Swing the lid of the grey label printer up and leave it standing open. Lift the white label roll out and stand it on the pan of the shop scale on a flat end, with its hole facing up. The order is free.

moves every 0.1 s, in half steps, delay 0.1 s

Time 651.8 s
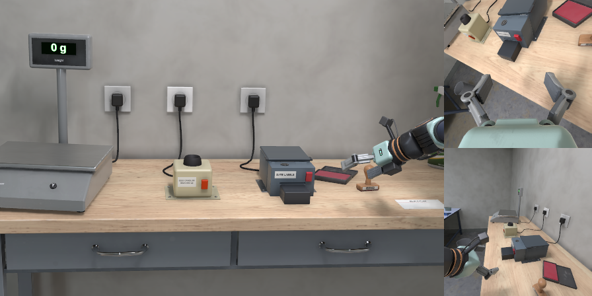C515 R591626677437556553576534555096e636558579

hold
B500502500
B501509500
B503519500
B505529500
B506537500
B507545500
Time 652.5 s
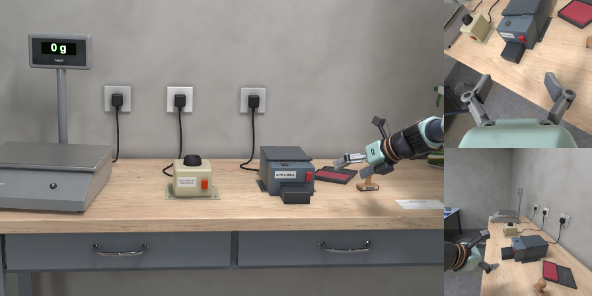C515 R584626677437556553576534555096e629558579

B508553500
B509559500
B509565500
B510569500
B511572500
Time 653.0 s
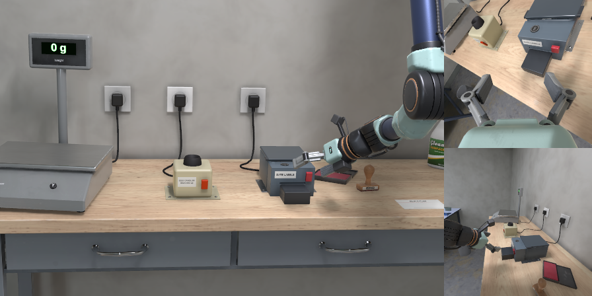C515 R557626679436556553576535555096e602558580

B511572500
B511572500
B510570500
B510568500
B509564500
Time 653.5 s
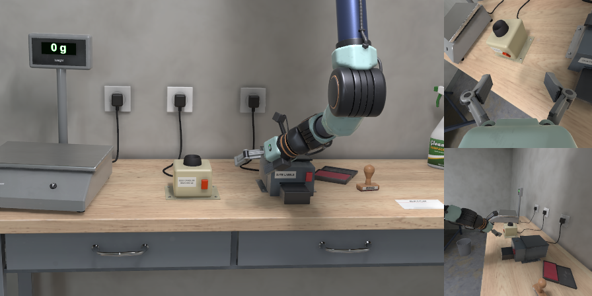C515 R519626680436556553576534555096e564558582

B509561500
B508554499
B507546499
B506538500
B505529501
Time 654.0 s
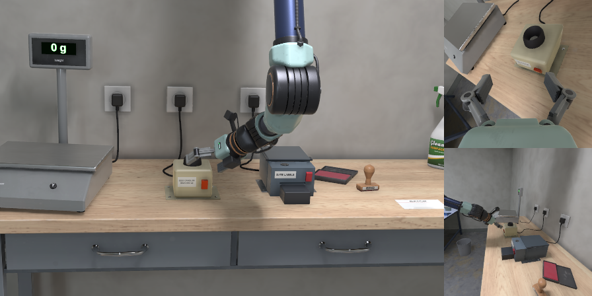C515 R489626681437556553576534555096e534558583

B503520500
B502511500
hold
hold
hold
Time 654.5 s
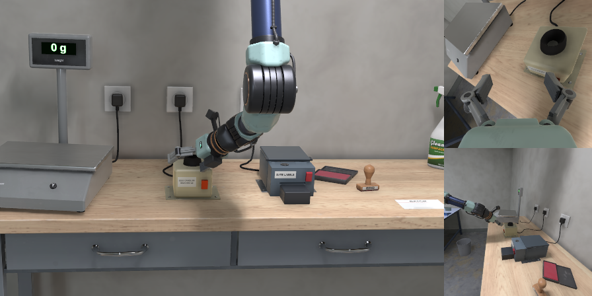C515 R480626682437556553576534555096e525558583

hold
R502500501501500498491
R510496507501500491500
R517490514501500484483
R528486523502498475500
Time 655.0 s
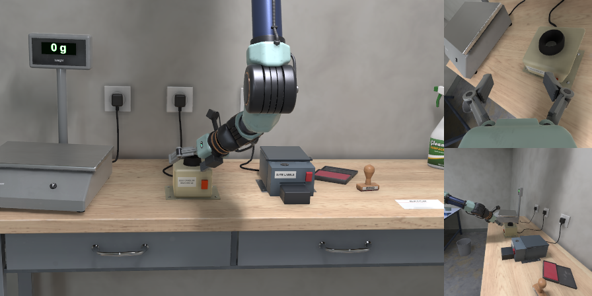C515 R481626682438557554577532555089e525558583

R536482529503498466490
R541482532504498462500
R543484533504498462487
R544488534504498462500
R543492533503500463488
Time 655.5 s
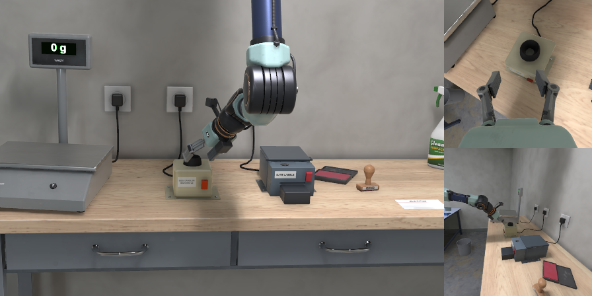C515 R489622689455571554582508557064e525559585

R543494533503500463500
R544496534505498463488
R544498534505498463500
R544498534504500462488
R544498534504500462500
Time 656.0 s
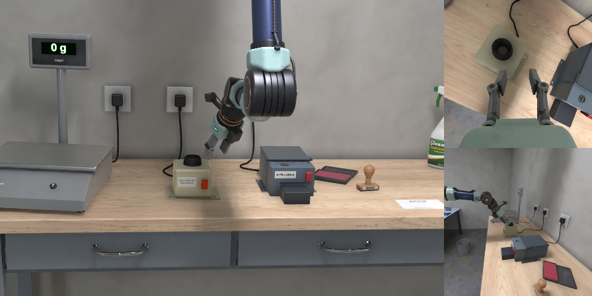C515 R501620698479579557579480558044e526561590

R544498531504498462488
R543498533503498463500
R543496533504498462488
R543498533504500462500
R544498531504500462488
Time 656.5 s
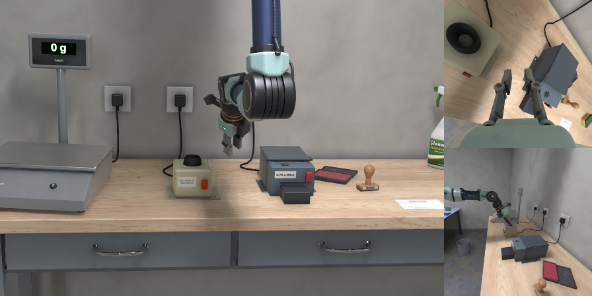C515 R512619707505580560567453558021e526564598

R543498536504498462500
R543500533503498463488
R541508532503498463500
R537516527504500464500
R527520520503500471500
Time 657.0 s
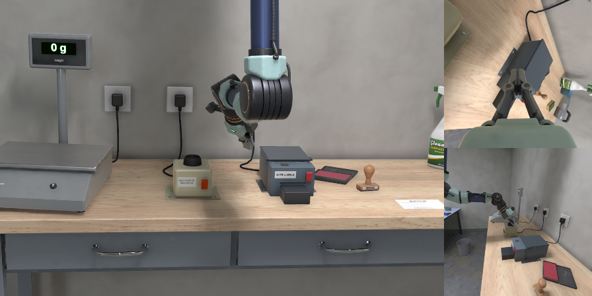C515 R523619715529573562547432557000e525566606

R518518512503500478500
R508510506
hold
hold
R502518501
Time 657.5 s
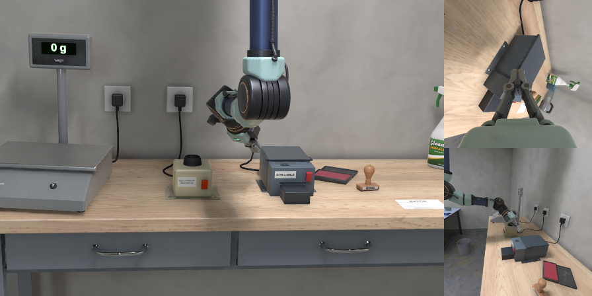C515 R527623719540565564535424555000e524567610

R503536502501498498500
R504548505
R505552503
R508546506
R513536502501500498500
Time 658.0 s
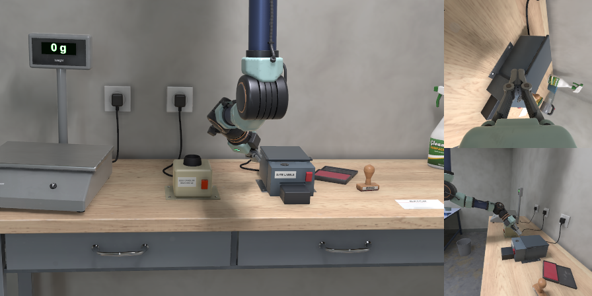C515 R528631720540565565534424555000e523567612

R515518503
R517502499
R513486502
R507476500
R506468502
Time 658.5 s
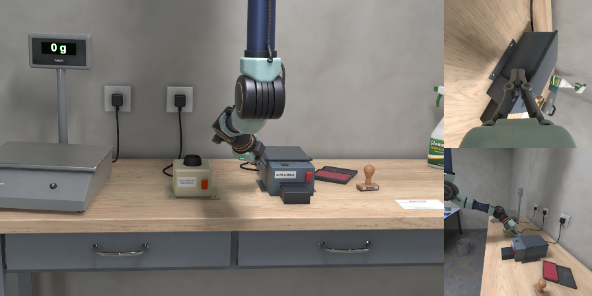C515 R532635720541564565534423555000e522567613

R511460505
R514450512
R511452512499498494500
R512438522494494487500
R512430532489488476500
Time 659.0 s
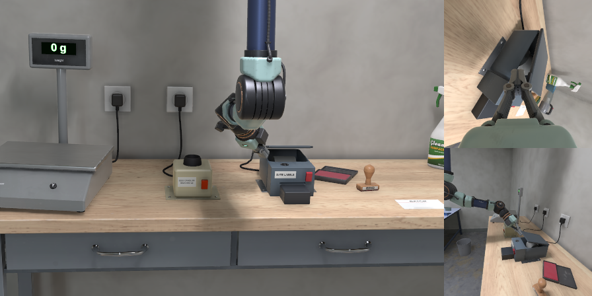C515 R534626721541564565533423555000e522567611

R513424545485486471500
R510428554485484468500
R503434564485484468500
R497444570482486469500
R492454577481486471500
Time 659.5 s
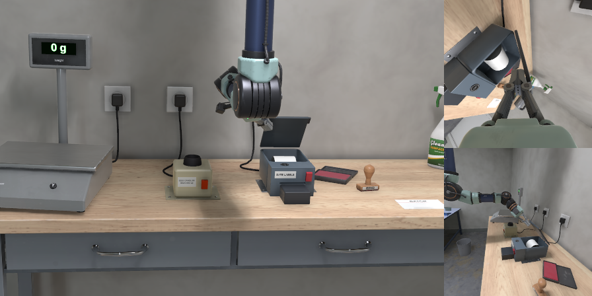C515 R536608733548561563507426567000e521568621

R490464580481486471500
R492476577482488473500
R492484569486490478500
R494492556490492486500
R496498538492494490510
